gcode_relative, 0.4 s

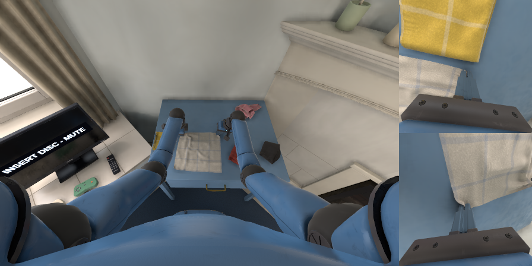R 632 -122 195, 19 34 -92, -3 94 34, 2. L 625 113 193, 14 0 -99, 99 0 14, 2. Base. Head 0 56. Camera 100 0 987, 56 0 -83, 0 -100 0

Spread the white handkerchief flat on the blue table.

T1 G91 G1 X5.1 Y-10.2 Z0.4 A-6.7 B6.2 C0.0 S16.8
T2 G91 G1 X12.6 Y3.0 Z-0.6 A0.0 B5.4 C-0.1 S17.0
